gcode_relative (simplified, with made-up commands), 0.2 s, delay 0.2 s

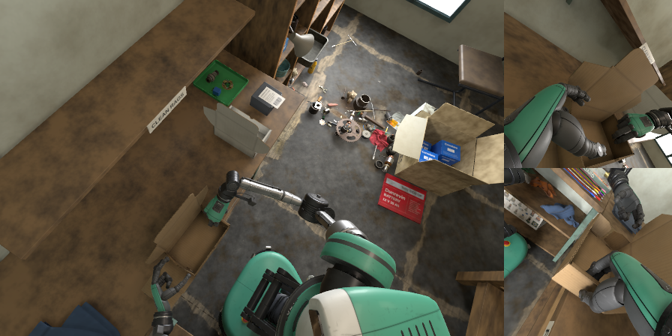R 469 -134 845, 0 5 -100, -2 100 5, 5, tips 16 37 124, 23 57 125, 6 56 124, -10 43 55, -22 42 51. L 478 103 928, -3 -98 -17, -100 2 6, 81, tips 15 1 124, 24 -95 125, 6 -95 126, -10 -41 66, -22 -39 60. Base. Camera 353 50 1965, 10 -38 -92, -84 -53 13

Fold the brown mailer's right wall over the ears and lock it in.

T1 G91 G1 X0.0 Y0.0 Z0.0 A0.0 B0.0 C0.0 S0.6
T2 G91 G1 X0.0 Y0.0 Z0.0 A0.0 B0.0 C0.0 S81.5
M100 (base) -0.8 -31.5 0.5
